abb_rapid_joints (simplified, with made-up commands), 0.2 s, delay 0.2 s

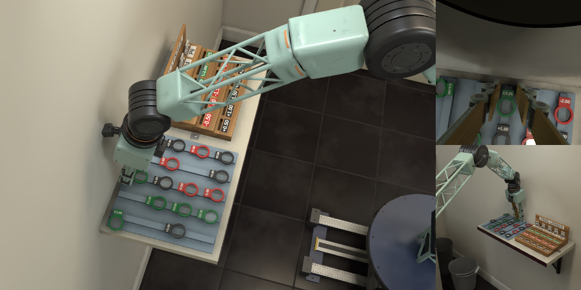R joints -15 61 64 -5 42 19, 1071 263 20, 23 0 -97, -1 -100 0, 34. Torso joints 170. Base. Camera 784 750 1146, 7 -48 -87, -97 -24 6
MoveAbsJ [-15.3,60.7,64.4,-5.4,42.3,19.3], v10, fine, tool0;
g_MoveTo 33.7;
Set_torso [169.9];
Set_base [0.0,0.0,0.0];

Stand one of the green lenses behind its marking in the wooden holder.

g_MoveTo 12.6;
